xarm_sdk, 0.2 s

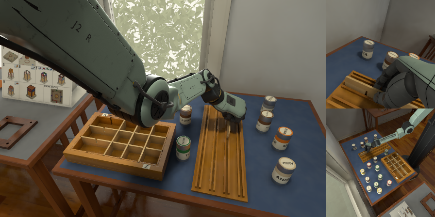R 733 -166 51, 34 7 -94, 20 -98 0, 1, tips 20 46 149, 31 67 150, 8 66 150, -14 48 75. Base. Camera 18 -219 622, 71 36 -61, 43 -90 -3
arm.set_servo_cartesian([732.7, -165.8, 51.2, 180.0, -20.5, 11.6])
arm.set_gripper_position(5)
arm.move_thumb(19.6, 46.4, 148.6)
arm.move_index(30.8, 66.6, 150.1)
arm.move_middle(7.7, 65.9, 150.0)
arm.move_ring(-13.7, 48.5, 74.8)
base.move(0.0, 0.0, 0.0)

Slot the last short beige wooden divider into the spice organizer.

arm.set_servo_cartesian([728.6, -160.3, 78.3, 180.0, -20.5, 11.6])
arm.set_gripper_position(0)
arm.move_thumb(20.6, 55.1, 145.7)
arm.move_index(29.9, 62.0, 148.7)
arm.move_middle(7.5, 61.7, 147.8)
arm.move_ring(-13.7, 49.0, 71.9)
